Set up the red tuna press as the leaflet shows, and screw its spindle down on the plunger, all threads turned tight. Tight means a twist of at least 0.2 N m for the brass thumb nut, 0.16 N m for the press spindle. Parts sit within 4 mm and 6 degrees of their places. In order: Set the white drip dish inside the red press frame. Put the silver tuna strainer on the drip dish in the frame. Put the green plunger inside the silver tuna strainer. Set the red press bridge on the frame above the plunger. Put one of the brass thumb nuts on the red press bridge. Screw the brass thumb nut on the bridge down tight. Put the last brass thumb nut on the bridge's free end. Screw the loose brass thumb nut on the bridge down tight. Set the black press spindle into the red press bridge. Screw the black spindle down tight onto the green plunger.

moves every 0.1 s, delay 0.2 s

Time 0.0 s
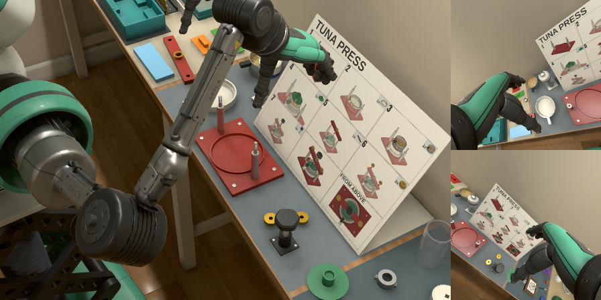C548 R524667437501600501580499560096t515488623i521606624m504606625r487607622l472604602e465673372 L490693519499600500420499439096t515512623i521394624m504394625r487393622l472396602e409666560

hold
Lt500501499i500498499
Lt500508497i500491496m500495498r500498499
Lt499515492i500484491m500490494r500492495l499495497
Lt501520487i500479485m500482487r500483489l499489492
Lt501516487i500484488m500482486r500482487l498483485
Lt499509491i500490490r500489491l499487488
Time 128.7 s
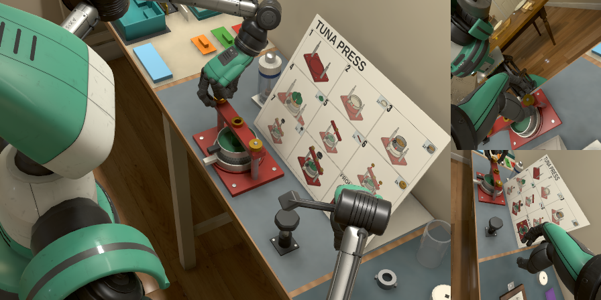C548 R548720403500600500523500597034t515522624i523571626m506571625r490540566l479539560e512707311 L496733503500600500581500559030t516475624i524431625m506430626r490457556l478458551e438674517

L499499500499442500500r500502506l501502505e455503515
L499499500499442500500t499501500r500501505l500501504
L499499500499441500500r500500503l500501502
L500498500500441499500r500500502l501502503
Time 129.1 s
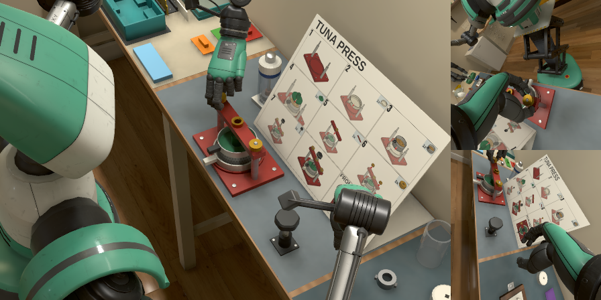C548 R548721404500600500523500597034t515522624i523571626m506571625r490540566l479539560e513708311 L496734503499600500508500600031t516476624i524430625m506429626r490459561l479460555e420676524

L499499500500442499500r500500502
L499499499500445499500r500500502
L500499499500447499500r500500502l500500501
L500499499500450499500r500500502
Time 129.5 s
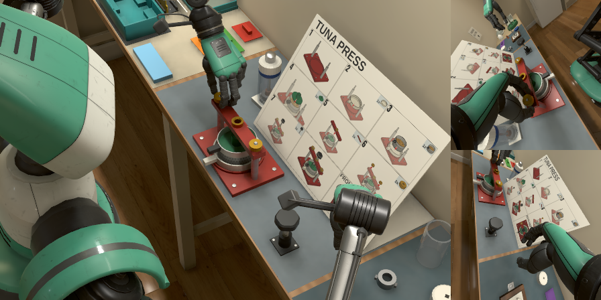C548 R548720404500600500523500597034t515522624i523571626m506571625r490540566l479539560e513708311 L496733503499600500430499572032t515476624i524430625m506429626r490460563l479462558e399680526

L500499499499454499500r500500502l500499501
L500500499499455499500
L500500499500454500500l500499501
L500499499500452500500e511498503
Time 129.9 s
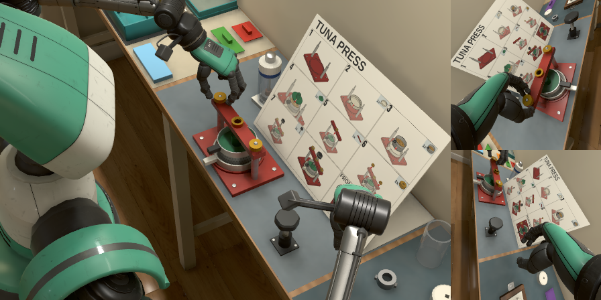C548 R548721403500600500523500597034t515522624i523571626m506571625r490540566l479539560e513708311 L496733503499600499400499510032t515476624i524430625m506429626r490460566l479461559e390684525

L501499500500449500500
L500501500500444500500
L500500500500442501500
L501500500500441501500
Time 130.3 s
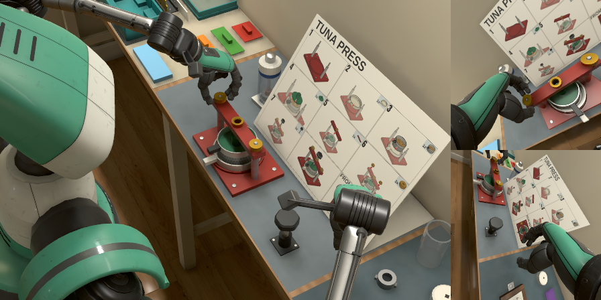C548 R548721404500600500523500597034t515522624i523571626m506571625r490540566l479539560e513708311 L496733503500600499421499439032t515476624i524430625m506429626r490460566l479461559e399680526

L501500500500441501500e562477489
L500500500501441502500
L499500500500441502500e552481481
L499501499499441502500e544476477
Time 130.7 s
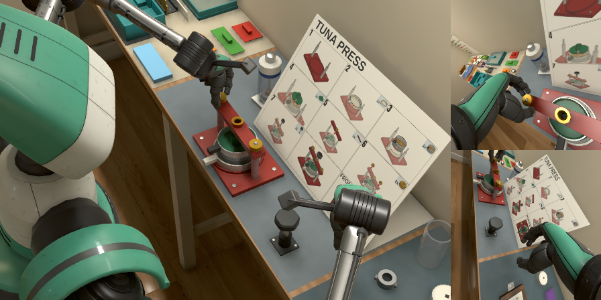C548 R548721403500600500523500597034t515522624i523571626m506571625r490540566l479539560e513708311 L496733503501600499495500400032t515476624i524430625m506429626r490460566l479461559e423672522

L499499500500441502500e537475475
L499499499500441502500e531482477
L500499499500456501500e520488483
L501499500500480500500
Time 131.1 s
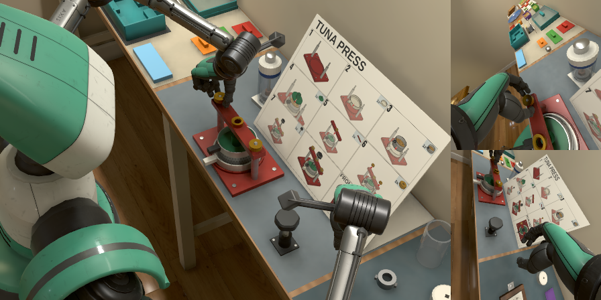C548 R548721403500600500523500597034t515522624i523571626m506571625r490540566l479539560e513708311 L496733503500600500573500431032t515476624i524430625m506429626r490460566l479461559e439663513

hold
hold
hold
hold
